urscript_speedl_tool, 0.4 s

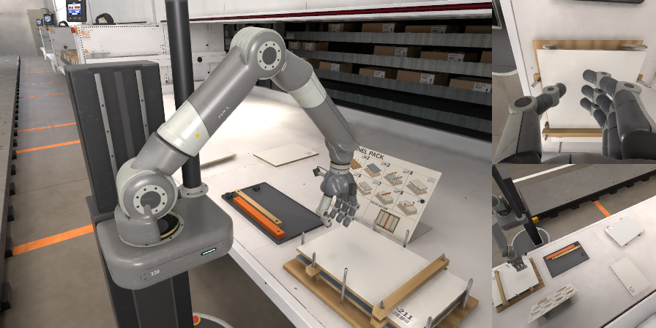R 283 592 913, 0 100 0, 85 0 53, 28, tips 0 -27 176, 30 24 178, 0 24 178, -30 24 178. Base. Camera 1342, -1 39 92, 100 1 0

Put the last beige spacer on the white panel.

speedl(in_tool([0.000, 0.000, 0.000, 0.00, 0.00, 0.00]), a=5)
rq_move(208)
set_thumb([0.000, 0.000, 0.000])
set_index([0.000, 0.000, 0.000])
set_middle([0.000, 0.000, 0.000])
set_ring([0.000, 0.000, 0.000])
set_base([-0.190, 0.000, 0.000])
